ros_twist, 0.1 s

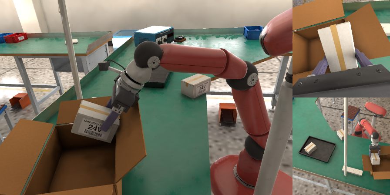R 228 584 133, 27 56 -78, 90 -44 0, 79. Camera -290 742 475, 76 -44 -47, -53 -84 -7

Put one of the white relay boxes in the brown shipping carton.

twist: {linear: {x: -0.019, y: -0.108, z: -0.005}, angular: {x: 0.02, y: 0.00, z: -0.21}}
gripper: {position: 0.062}
